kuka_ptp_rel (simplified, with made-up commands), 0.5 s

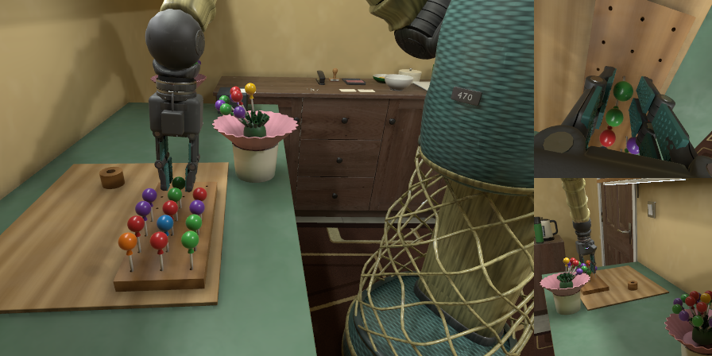R joints 130 23 30 102 -56 -46 -16, 774 -157 95, 9 1 -100, -89 46 -7, 29. Torso joints 615. Camera 917 392 380, -46 -76 -46, -86 51 2

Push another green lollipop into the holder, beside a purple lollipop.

PTP_REL {A1 -0.07, A2 0.01, A3 0.01, A4 -0.08, A5 0.02, A6 -0.04, A7 -0.09}
GRIP(11.5)
